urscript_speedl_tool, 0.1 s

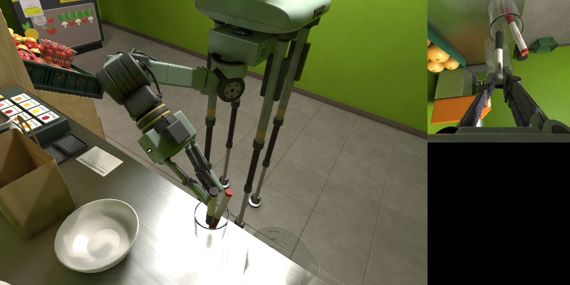R 13 374 305, 63 66 -41, 63 -11 77, 15. Camera 580, 5 65 76, 100 -7 0

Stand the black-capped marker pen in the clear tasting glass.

speedl(in_tool([0.115, -0.010, 0.097, 0.00, 0.00, 0.00]), a=5)
rq_move(255)
